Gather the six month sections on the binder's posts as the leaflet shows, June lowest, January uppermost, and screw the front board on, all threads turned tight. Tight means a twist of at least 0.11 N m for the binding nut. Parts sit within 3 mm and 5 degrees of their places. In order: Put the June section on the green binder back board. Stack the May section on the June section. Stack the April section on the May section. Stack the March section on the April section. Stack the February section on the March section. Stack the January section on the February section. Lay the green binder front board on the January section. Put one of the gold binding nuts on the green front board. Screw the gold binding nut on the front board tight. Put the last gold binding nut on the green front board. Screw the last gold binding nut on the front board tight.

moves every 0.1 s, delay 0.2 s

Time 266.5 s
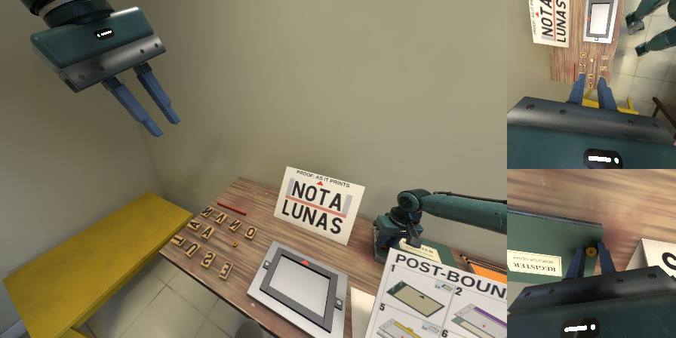C532 R616638340500600499400500491025e626547274 L467521316533593517446534423024e392498268

R499499500500445500500
R500500499500445500500
R501500500500445500500
R500500501501445500500e500499500
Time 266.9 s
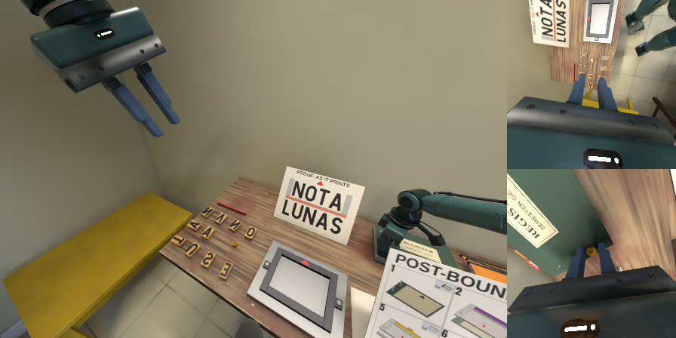C532 R616638340500600499431500427025e626547274 L467521316533593518446534423024e392498268

R500500500501445500500
R500500500500445500500
R500500500500446500500
R500500500501445500500e500500501
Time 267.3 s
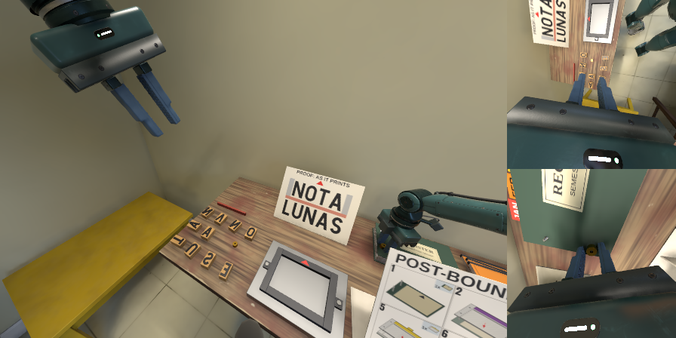C532 R617638340500600500517500401025e626547274 L467521316533593518446534423024e392498268

R500500500501445500500
R500500500500445500500
R500500500500445500500
R500500500500458500500e500500500
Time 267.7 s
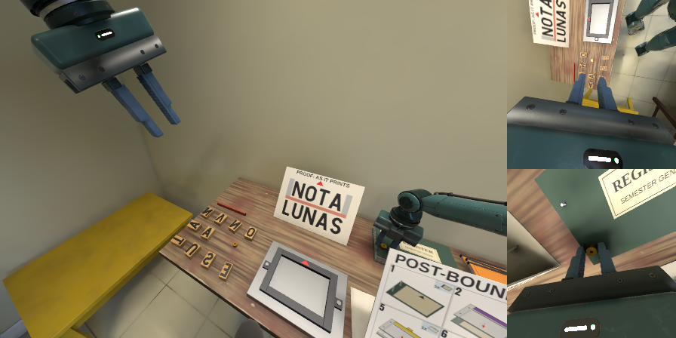C532 R617638340500600499584500445025e626548274 L467521316533593518446534423024e392498268

R500500500501480500500
hold
R500500500500499500500
R500500500500500500475
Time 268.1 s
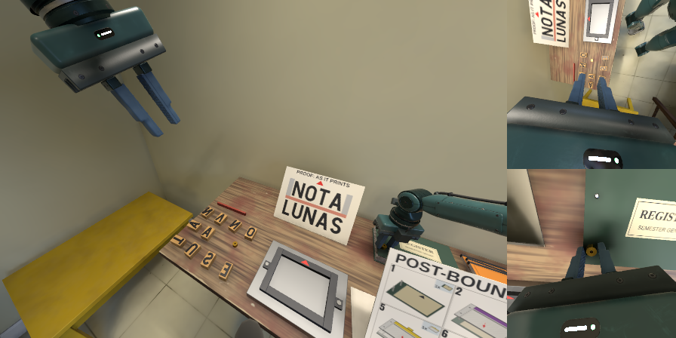C532 R617638340500600500598500481025e626548273 L467521316533593517446534423024e392498268

hold
hold
hold
R500500500500504500500
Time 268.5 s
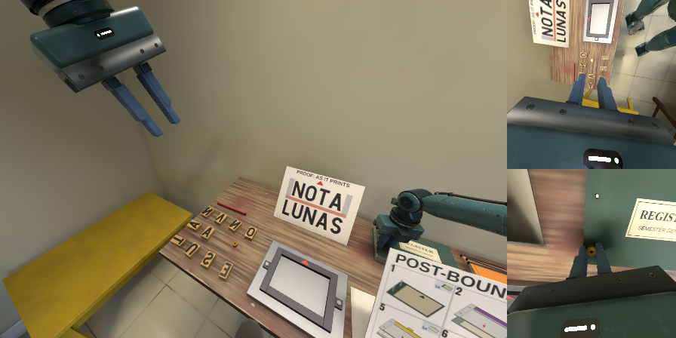C532 R617638340500600500598500481016e626548273 L467521316533593518446534423024e392498268

R500501500499512500500
R500501500499526500500
R500501500500541500500e500498500
R500501500500551500500
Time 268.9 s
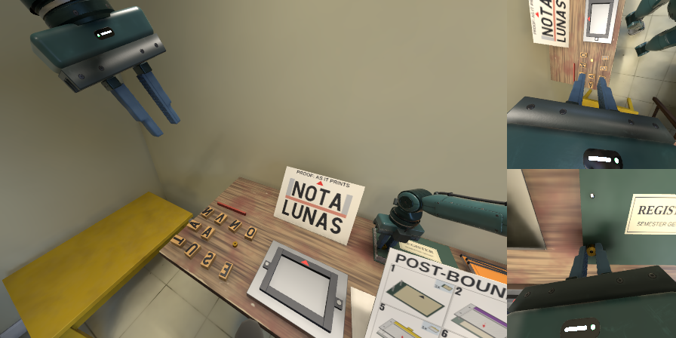C532 R617638340500600500592500462016e626548274 L467521316533593518446534423024e392498268

R500501500499555500500
R500501500499555500500e499499502
R500501500499555500500
R500501500500555500500
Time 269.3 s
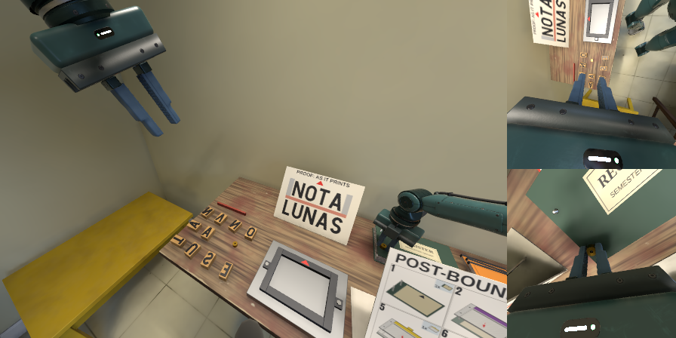C532 R617638340500600500538500407016e626548274 L467521316533593518446534423024e392498268

R500501500500555500500e500498500
R500501500499555500500
R500501500499555500500
R500501500499555500500e499499502
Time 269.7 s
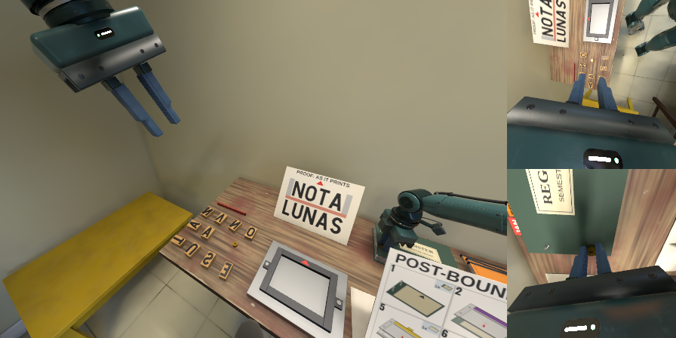C532 R617638340500600500458500409016e626547274 L467521316533593518446534423024e392498268

R500501500500555500500
R500501500500555500500
R500501500499555500500e499499502
R500501500499555500500
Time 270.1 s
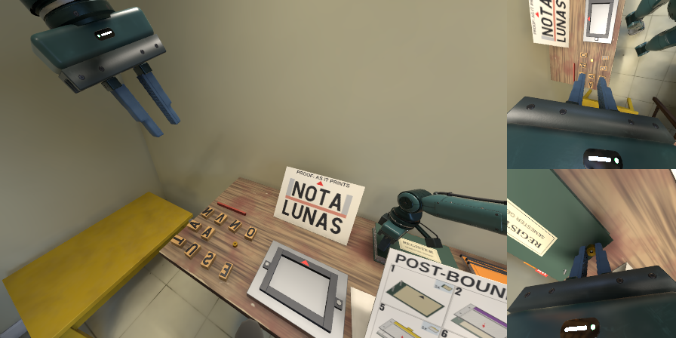C532 R617638340500600500405500469016e626547274 L467521316533593518446534423024e392498268

R500501500500555500500
R500501500500555500500e500498500
R500501500500555500500
R500501500500555500500
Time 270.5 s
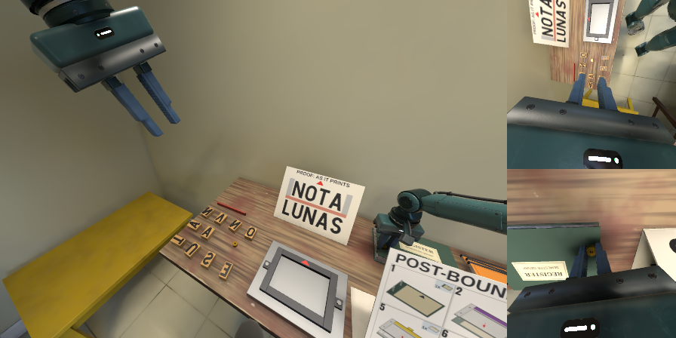C532 R617638340500600500413501549016e626546274 L467521316533593518446534423024e392498268

R500501500499555501500e499498502
R500501500499555501500
R500501500500555500500
R500501500500555499500
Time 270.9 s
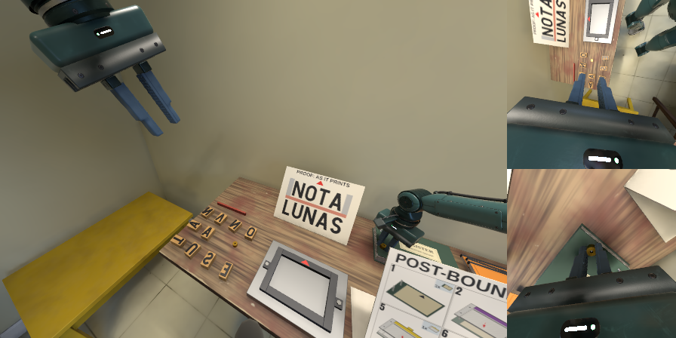C532 R617638340500600500477500597016e626546275 L467521316533593518446534423024e392498268

R500501500499555500500e499498502
R500501500499555500500
R500501500499555500500
R500501499499543500500e499497502
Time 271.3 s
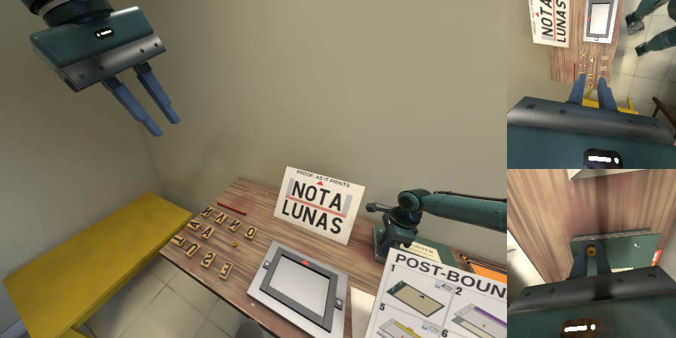C532 R617638340500600500547500588016e626545275 L467521316533593518446534423024e392498268

R500501499500521500500
hold
hold
hold
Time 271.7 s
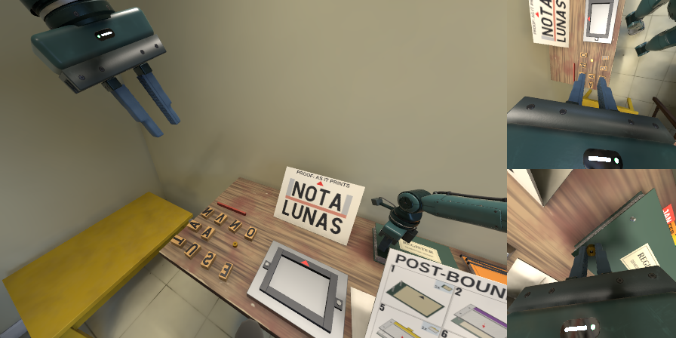C532 R617638340500600500583500555016e625545275 L467521316533593517446534423024e392498268

R500501500499500500510
R500501500499500500509
R500500500
hold
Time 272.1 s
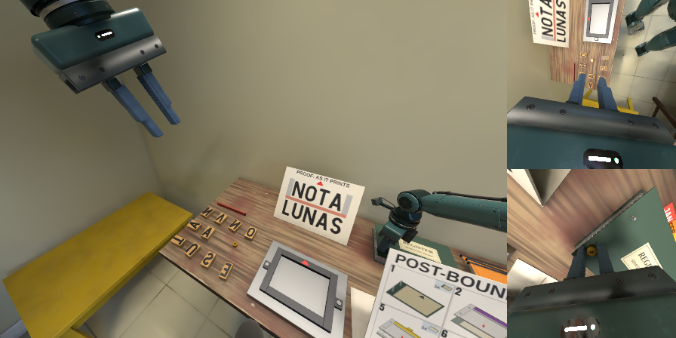C532 R617639340500600499584500555025e625545276 L467521316533593517446534423024e392498268

R500499500501495500500
R500499501501488500500
R500500501500475500500
R500500500500459500500
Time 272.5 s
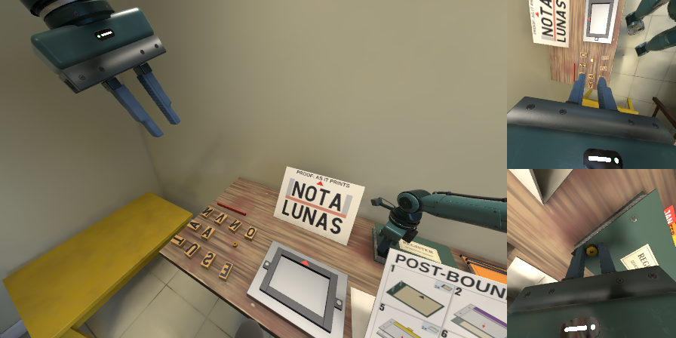C532 R616638340500600500579500562025e625545275 L467521316533593518446534423024e392498268

R500500500500448500500
R500500500500445500500e500500500
R500500500501445500500
R500500500501445501500
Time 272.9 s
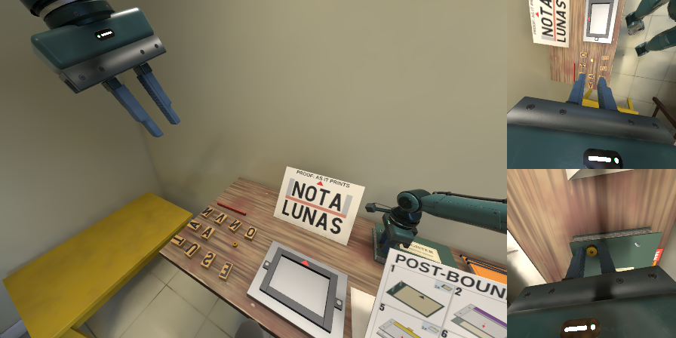C532 R617638340500600499520501598025e625546275 L467521316533593518446534423024e392498268

R501501499500445500500e500500500
R501500500500445500500
R500499501500445500500
R500500500500445500500
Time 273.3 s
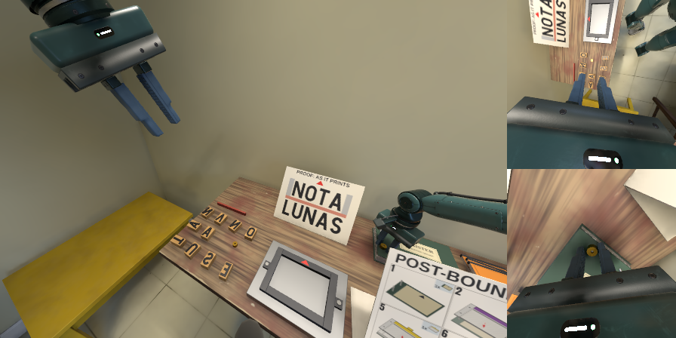C532 R617638340500600500450500587025e626546275 L467521316533593518445534423024e392498268

R500500500501446500500e500499501
R500500500501446500500
R499500500500445500500
R500501499500445500500
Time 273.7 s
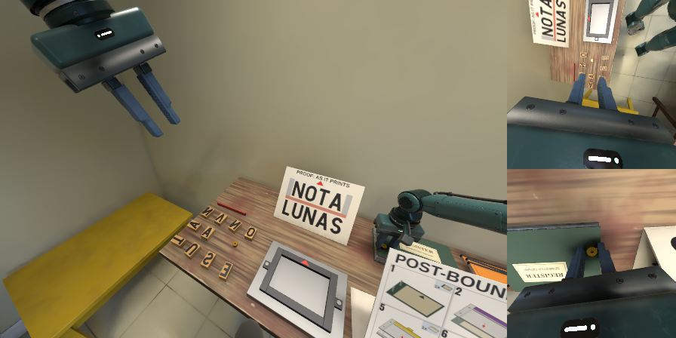C532 R617638340500600500403500523025e626547274 L467521316533593518446534423024e392498268

R501500500500445500500
R501500500501445500500e500499501
R500500500501445500500
R499499501501445500500
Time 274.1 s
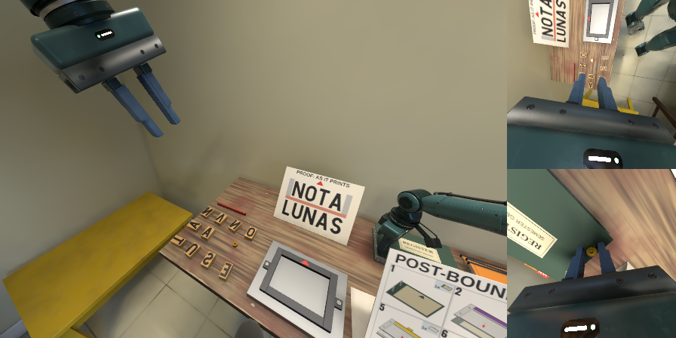C532 R617638340500600500423500436025e626547274 L467521316533593517446534423024e392498268

R500500500500445500500
R500501500500445500500e499499502
R500500500500445500500
R500499501501445500500
